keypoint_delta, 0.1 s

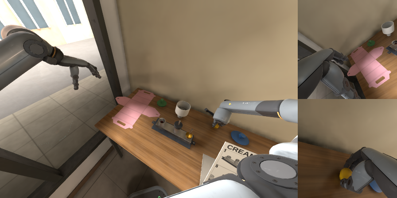R 501 651 408, 1 100 1, 89 -1 47, 30, tips 16 25 123, 26 70 124, 6 73 125, -13 40 63. L -300 270 413, 0 100 0, -52 1 -86, 96, tips 17 13 122, 29 -106 123, 6 -107 125, -18 -107 121. Base. Camera 1504, 0 69 73, 100 0 0

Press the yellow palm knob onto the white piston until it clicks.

R486477498513500507487501494t506544479i498475492m500473489r500500497 L500500500 B500500500
